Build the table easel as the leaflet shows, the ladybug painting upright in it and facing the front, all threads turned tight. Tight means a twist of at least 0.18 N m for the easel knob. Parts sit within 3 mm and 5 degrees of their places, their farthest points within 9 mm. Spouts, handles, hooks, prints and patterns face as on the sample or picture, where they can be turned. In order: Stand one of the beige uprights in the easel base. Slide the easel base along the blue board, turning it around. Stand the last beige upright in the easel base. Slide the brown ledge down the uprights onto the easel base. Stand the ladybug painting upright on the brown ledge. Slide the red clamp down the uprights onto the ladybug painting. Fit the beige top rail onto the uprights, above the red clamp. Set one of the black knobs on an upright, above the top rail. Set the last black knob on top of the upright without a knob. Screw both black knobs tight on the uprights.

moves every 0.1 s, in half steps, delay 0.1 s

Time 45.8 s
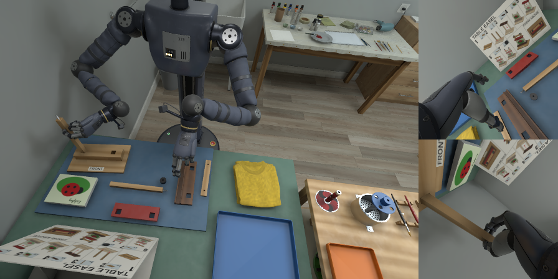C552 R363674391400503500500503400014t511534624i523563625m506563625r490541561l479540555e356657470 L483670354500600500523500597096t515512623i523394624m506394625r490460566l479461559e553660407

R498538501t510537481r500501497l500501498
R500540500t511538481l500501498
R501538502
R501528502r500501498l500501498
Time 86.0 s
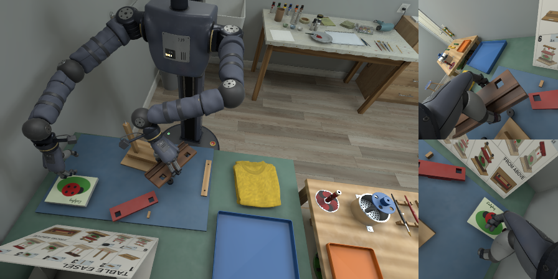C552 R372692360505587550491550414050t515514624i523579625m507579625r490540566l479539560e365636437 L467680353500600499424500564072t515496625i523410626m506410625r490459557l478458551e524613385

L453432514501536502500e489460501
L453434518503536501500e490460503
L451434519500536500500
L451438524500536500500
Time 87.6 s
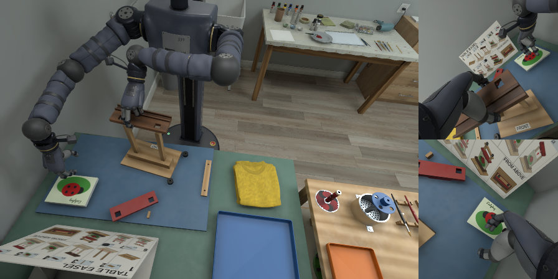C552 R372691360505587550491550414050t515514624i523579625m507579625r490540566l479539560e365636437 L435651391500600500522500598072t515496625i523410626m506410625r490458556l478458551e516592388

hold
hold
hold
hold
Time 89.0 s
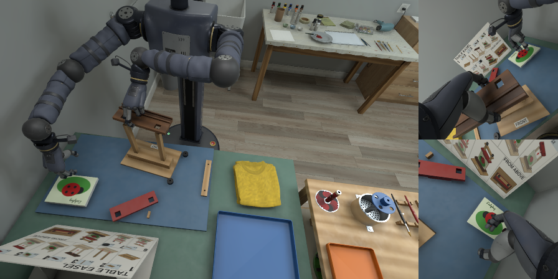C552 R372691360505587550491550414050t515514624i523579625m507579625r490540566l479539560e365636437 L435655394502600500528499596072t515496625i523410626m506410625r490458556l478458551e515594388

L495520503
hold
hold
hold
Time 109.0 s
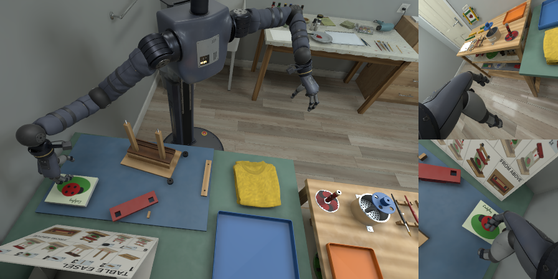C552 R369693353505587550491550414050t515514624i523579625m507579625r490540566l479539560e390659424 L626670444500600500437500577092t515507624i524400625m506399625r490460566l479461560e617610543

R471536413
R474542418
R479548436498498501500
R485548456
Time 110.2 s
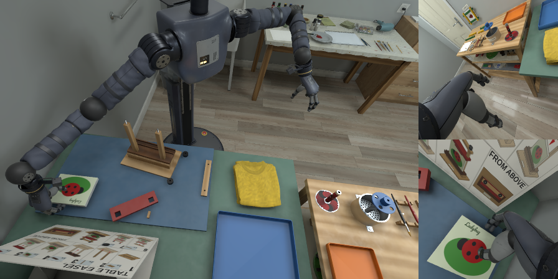C552 R362713332505586550491550414050t515514624i523579625m507579625r490540566l479539560e394651398 L626670443500600500437500578092t515507624i524400625m506399625r490460566l479461560e617610543

R499532507
R500522513
R501512520
R503504526m499500500
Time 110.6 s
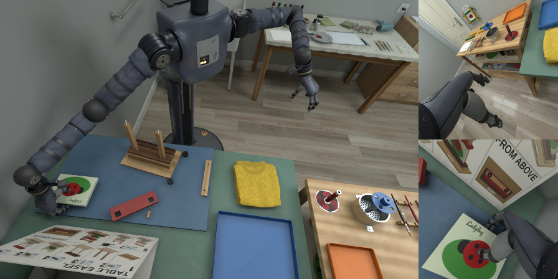C552 R362720334505587550491550414051t515514624i523579625m507579625r490540566l479539560e395654400 L626670443500600500437500577092t515507624i524400625m506399625r490460566l479461560e617610543

R504500528
R504500529
R504500528
R502500529
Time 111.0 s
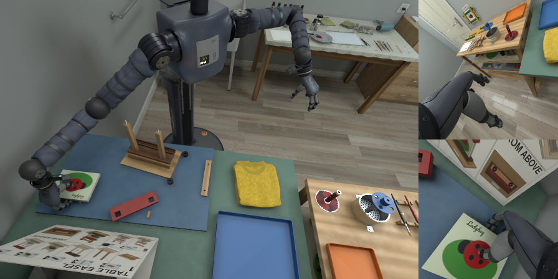C552 R363720339505587550491550414051t515514624i523579625m506579625r490540566l479539560e394657406 L626670443500600500437500577092t515507624i524400625m506399625r490460566l479461560e617610543

R502500529
R502500529
R504500528
R504500528
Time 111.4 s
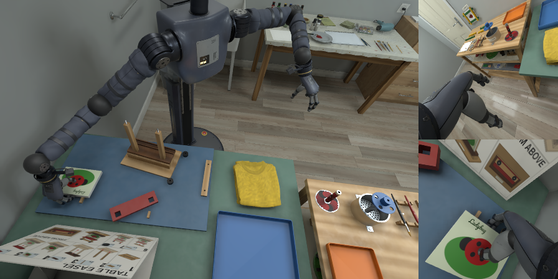C552 R363720345505587550491550414051t515514624i523579625m506579625r490540566l479539560e393660413 L626670443500600500437500578092t515507624i524400625m506399625r490460566l479461560e617610543

R504498528
R501498527
R502488521
R501478515
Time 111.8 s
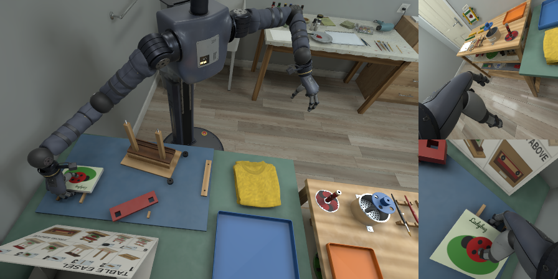C552 R364720351505587550491550414051t515514624i523580625m506579625r490540566l479539560e393662420 L626670443500600500437500578092t515507624i524400625m506399625r490460566l479461560e617610543

R501470511
R502472512
R500472513
R501472515i501499500
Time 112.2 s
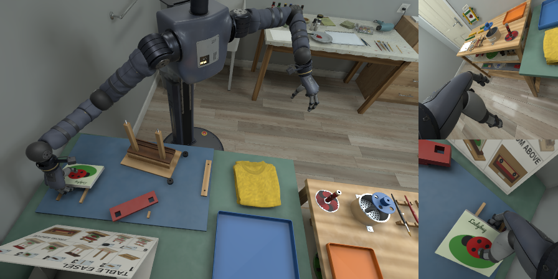C552 R364714354505587550491550414051t515514624i523580625m506579625r490540566l479539560e391661423 L626670443500600500437500577092t515507624i524400625m506399625r490460566l479461560e617610543

R501472515
R501474515
R501476518
R502478521i499500500
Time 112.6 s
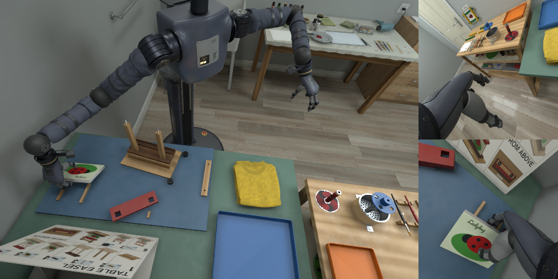C552 R364708357505587550491550414050t515514624i524579625m506579625r490540566l479539560e390661427 L626670443500600500437500577092t515507624i524400625m506399625r490460566l479461560e617610543

R503480523
R503478523
R502480524
R502482521
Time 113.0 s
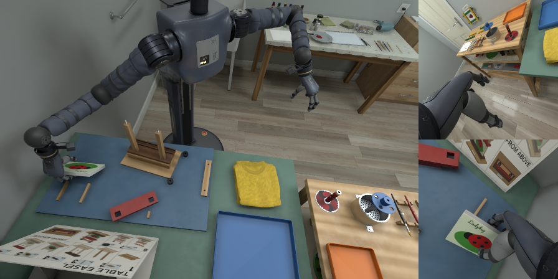C552 R365703362505587549491550414051t515514624i523579625m506579625r490540566l479539560e390661431 L626670443500600500437500577092t515507624i524400625m506399625r490460566l479461560e617610543

R500490513
R500496504
hold
hold
Rt500504500i500496500m500496500
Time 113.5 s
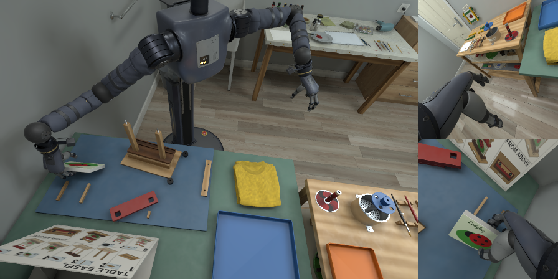C552 R365701364505587550491550414051t515514624i523579625m506579625r490540566l479539560e390661434 L626670443500600500437500578092t515507624i524400625m506399625r490460566l479461560e617610543

Rt500512500i500488500m500489500
Ri500488500m500489500
Rt500511500i500488500m500489500
Rt500511500i500488500m500489500
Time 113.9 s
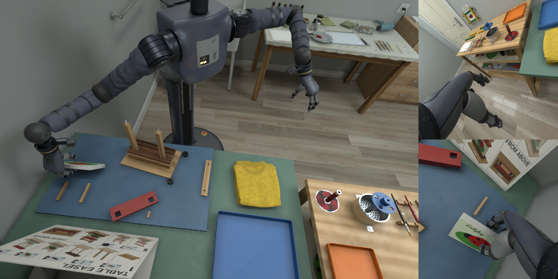C552 R365701364505587550491550414030t515524625i524568625m506569625r490540566l479539560e390661434 L626670443500600500437500577092t515507624i524400625m506399625r490460566l479461560e617610543

Rt500510500i500489500m500489500
Ri500494500m500495500
Rt500499500i500499500m500498500
Rt501515495i499492497m500495497r500500499l500500499
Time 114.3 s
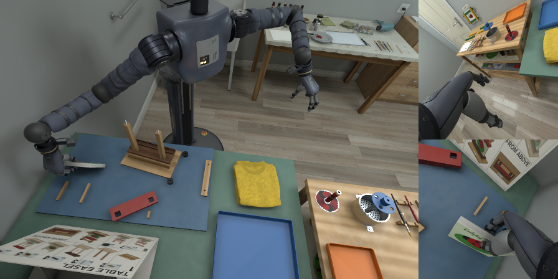C552 R365701364505587550491550414014t515532625i524559626m506560626r490540566l479539560e390661434 L626670443500600500437500577092t515507624i524400625m506399625r490460566l479461560e617610543

Rt503527488i497486494m500488494r500500497l500500497
R500496500t504534484i497483492m499485492l501500497
R503476501i497483493r500500497
R507456501496500502500t504534484i496480492m499483492r500500497l501501497
R513458502486502503500
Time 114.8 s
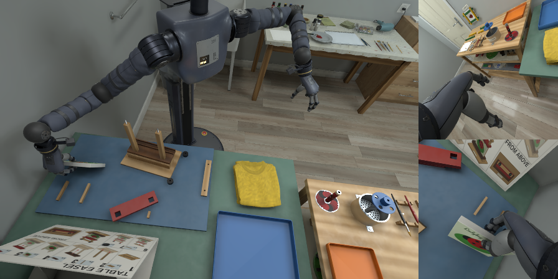C552 R365698364505587549491550414010t515534624i525559625m506560625r491540562l479539557e389660434 L626670443500600500437500577092t515507624i524400625m506399625r490460566l479461560e617610543

R520470507472506504500t504532485i496481492m499484492r500500497l500500498
R523478508466506505500t504531486i499482493m497486493r500500497l500500498
R524482507466506505500t503528488i499484494m497487494l500500498
R526484506466506505500t503527489i498485494m498488494r499501498l500501498
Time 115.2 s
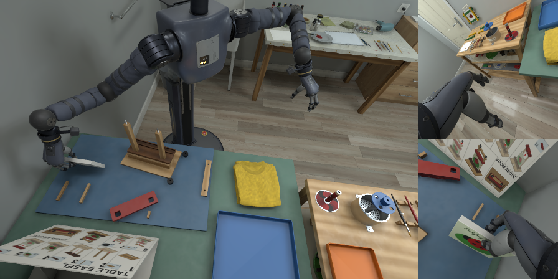C552 R369693365503594534487534407010t515534624i523558626m507559625r491540559l479540554e393664441 L626670443500600500437500577092t515507624i524400625m506399625r490460566l479461560e617610543

R524486507466508505500t503525490i497486495
R523488508466508505500t503524491i498486495m499489495r499501499l500501499
R517490507468506504500t503523491i498487495r500501499l500501499
R509494504479504502500t503522491m499490495
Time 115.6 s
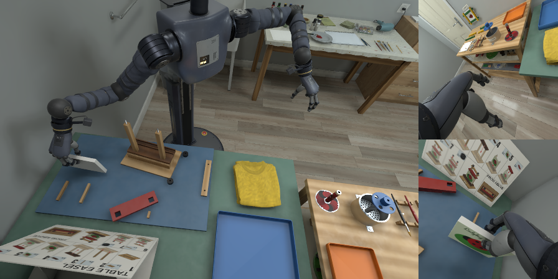C552 R374690365501600509481509402011t515533624i524558626m506559625r490541557l479541552e403672452 L626670443500600500437500577092t515507624i524400625m506399625r490460566l479461560e617610543

Ri497488495r500501499l500501499
R499502498500500500500r500501499
Rt503526490i497487495m500489495r500502499
Rt503528488i498485494m500488494
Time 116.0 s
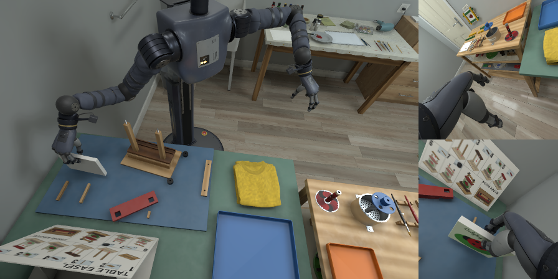C552 R375689365500600499480499402011t515533624i523558626m505559625r490542556l478542551e407675455 L626670443500600500437500578092t515507624i524400625m506399625r490460566l479461560e617610543

R501498502t504530487i498484493m500487494
hold
R502498499
Rt504529488i497485494 L499500498 B500500499
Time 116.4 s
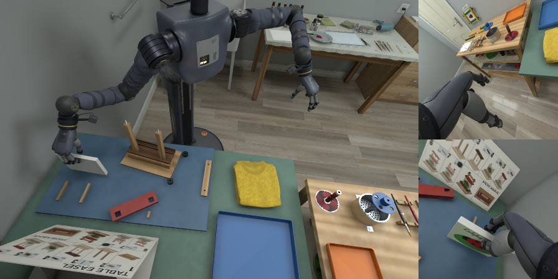C552 R375689365500600500480500402010t515533624i524558625m507559625r490543556l478542551e407675455 L626670444500600500437500577092t515507624i524400625m506399625r490460566l479461560e617610543

R502500499 L498500496 B500500497
R502500499500498500500 L500500496 B500500496
R503500496t504527489i496486495m499488494 L500500496500502500500 B500500496
R504500495i496487495 B500500496
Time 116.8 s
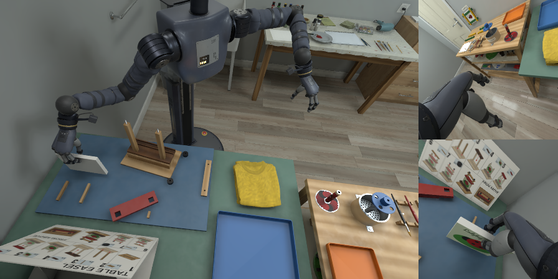C552 R375689366500600500480500402010t515533624i525558625m507559625r490543556l478542551e407675455 L626670442500600500437500578092t515507624i524400625m506399625r490460566l479461560e617610541

R506500494t503526490 L499500498 B500500495
R508498494500498500500t503525490m498489495 L498500496 B500500493
R509498491 L498500496 B499500493
R510498490500498500500 L498500496 B499500493
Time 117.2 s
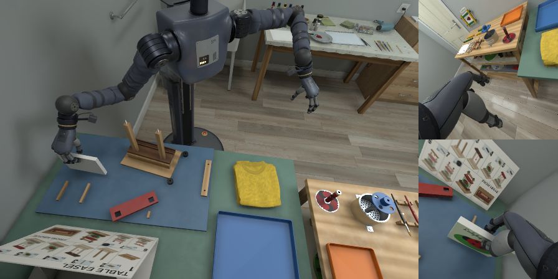C552 R374689366500600500479500402011t516533624i524558626m507559625r490543556l478542551e406675455 L625671439500600500439500579092t515507624i524400625m506399625r490460566l479461560e618610539

R512500489500496500500 B500500492
R514500488 L499498498500502500500 B500500491
R514498488500498500500 L500500496 B500500490
R515498485500496500500 L500500496 B499500490
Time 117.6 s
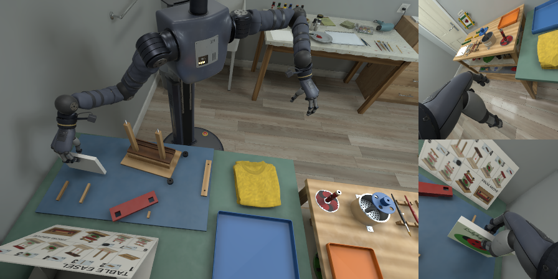C552 R374689367500600500479500402011t515533624i524558626m506559625r490543556l478542551e405676456 L623670435500600500442500581092t515507624i524400625m506399625r490460566l479461560e620610534

R517500484 L499500498 B499500489
R517500484500496500500 L499500498 B500500489
R517498484500496500500 L499500498 B500500488
R521498480500496500500 L500500496 B500500487
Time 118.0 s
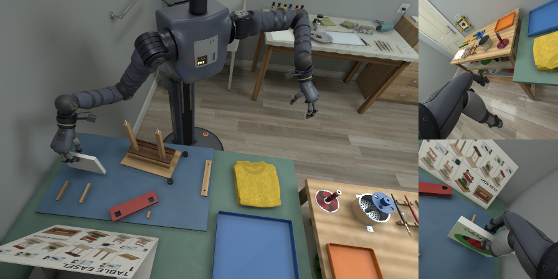C552 R373689367500600500478500402011t515533624i524558626m506559625r490543556l478542551e404676457 L621670431500600500444500583092t515507624i524400625m506399625r490460566l479461560e621610530

R521500480500494500500 B499500486
R522500481 L498500496500502500500 B499500486
R524500481499494498500 B499500486
R524498478499494498500 B500500485
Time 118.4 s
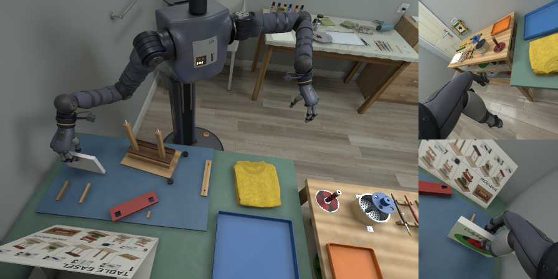C552 R372689368500600500478500403011t515533624i524558626m506559625r490543556l478542551e402676458 L618670425500600500448500586092t515507624i524400625m506399625r490460566l479461560e623610524

R525500475500494500500 L499500498 B500500484
R525500475500494500500 L498500496 B499500483
R525500475500494500500 L498500496 B499500483
R528498476500494500500 L497498499 B499500482
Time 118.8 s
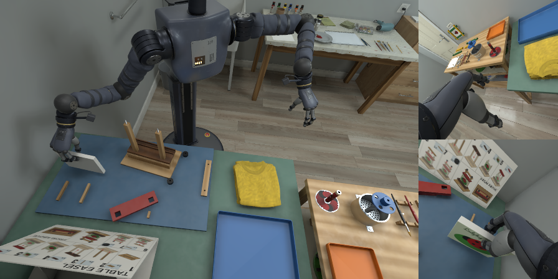C552 R372689368500600500477500403011t515533624i524558626m506559625r490543556l478542551e399677459 L614671418500600500453500588092t515507624i524400625m506399625r490460566l479461560e625610516

R530498472500494500500 L499498498 B500500482
R530498472500494500500 L498500496500502500500 B499500481
R531500470500492500500 B499500481
R531500470498492501500 L499500498 B499500480
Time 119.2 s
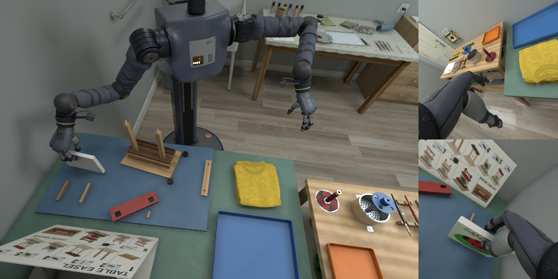C552 R372689369500600500476500403011t515533624i524558626m506559625r490543556l478542551e398677459 L611670411500600500458500591092t515507624i524400625m506399625r490460566l479461560e626610510

R531498470498492501500 B500500480
R533498469500492500500 L499500498 B499500479
R535500468500492500500 B499500479
R535500468499492498500 L499500498 B499500479
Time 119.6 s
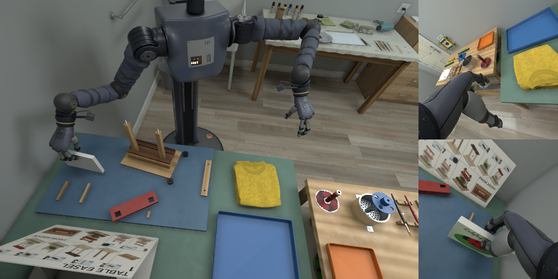C552 R371689369499600500477500403011t515533624i524558626m506559625r490543556l478542551e395677460 L605670404500600500464500593092t515507624i524400625m506399625r490460566l479461560e627610501

R537498467499492498500 B500500478
R537498467500492500500 L499500498 B499500478
R537500464500492500500 B499500477
R537498464500490500500 L497500499 B499500477
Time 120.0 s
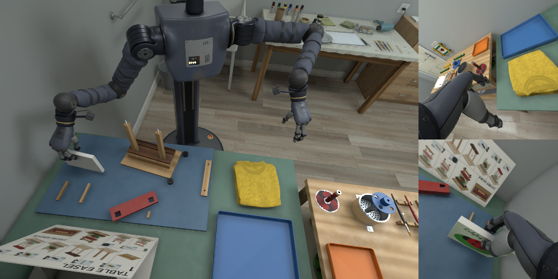C552 R371689370500600500476500403011t515533624i524558626m506559625r490543556l478542551e393678461 L599670396500600500470500595092t515507624i524400625m506399625r490460566l479461560e627610492

R537498464500490500500 B499500477
R539500463500490500500 L499500498500502500500 B499500477
R541500462499492498500 B499500476
R539500463500492500500 L499500498 B499500475
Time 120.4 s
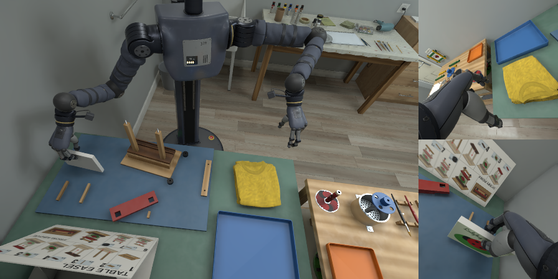C552 R370689370500600500476500403011t515533624i524558626m506559625r490543556l478542551e390678462 L592670389500600500477500597092t515507624i524400625m506399625r490460566l479461560e627610482

R539498463500490500500 B499500475
R540498460500490500500 B499500475
R542500459497490499500 B499500475
R542498459498490501500 B499500475
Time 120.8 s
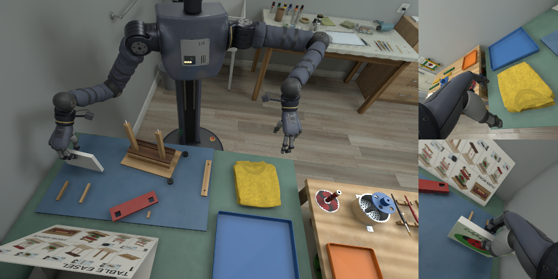C552 R370689370500600500476500403011t515533624i524558626m506559625r490543556l478542551e387678463 L584670381500600500485500599092t515507624i524400625m506399625r490460566l479461560e626610472

R544498460500490500500 L500500500 B499500475
R544498458500490500500 B499500475
R542500459499490498500 B499500474
R542500459499490498500 L498500501 B499500474
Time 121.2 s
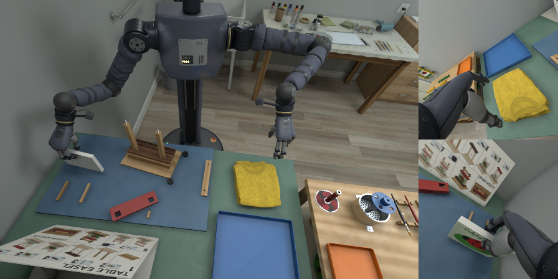C552 R370689370499600500476500403011t515533624i524558626m506559625r490543556l478542551e385678464 L576670375500600500492500600092t515507624i524400625m506399625r490460566l479461560e624610461

R544500458500490500500 B499500474
R544498458500490500500 L500500500 B499500475
R544498458500490500500 B499500474
R544498458500490500500 B499500474
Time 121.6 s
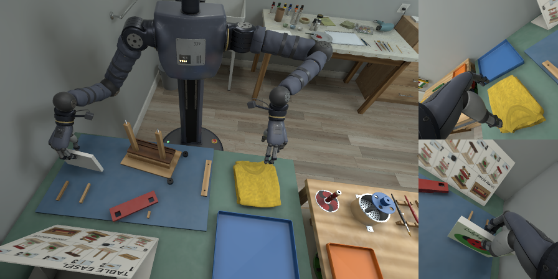C552 R370689371500600500475500403011t515533624i524558626m506559625r490543556l478542551e383677464 L566670368500600500500500600092t515507624i524400625m506399625r490460566l479461560e622610451

R544500458500490500500 B499500474
R544500458497490499500 B499500474
R544498458497490499500 B499500474
R544498458500490500500 B499500474
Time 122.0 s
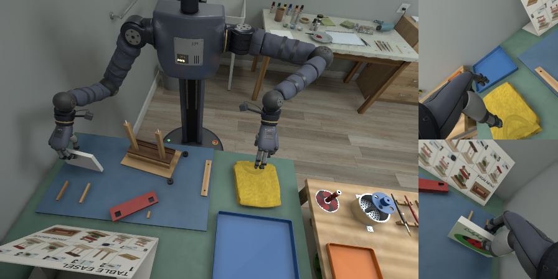C552 R369690371500600500475500403011t515533624i524558626m506559625r490543556l478542551e382677465 L557671363500600500508500600092t515507624i524400625m506399625r490460566l479461560e618610441

R545500458500490500500i497485494 B499500475
R545500458500488500500 B499500475
R544498458500488500500 B500500475
R542498459500490500500 B500500474
